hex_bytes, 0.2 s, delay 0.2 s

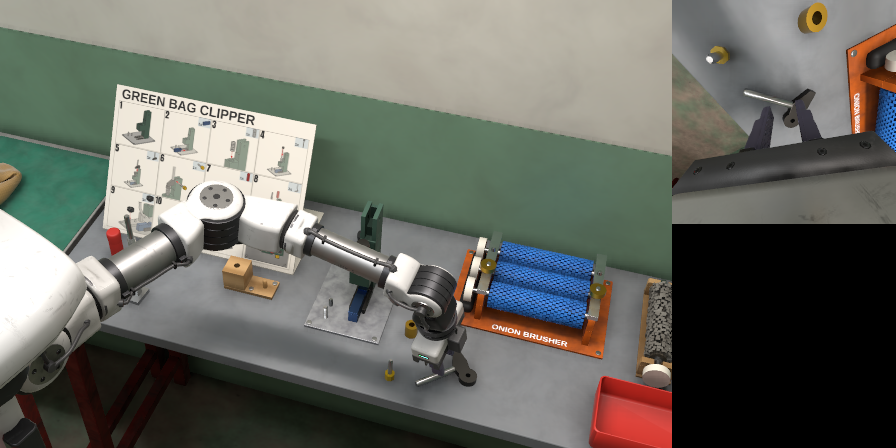R 194 1243 977, 18 97 17, 45 -24 86, 32. Base. Camera 1291, 0 69 73, 100 -1 0

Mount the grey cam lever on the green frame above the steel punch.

8037FC7E974D7E6B38B47800800800
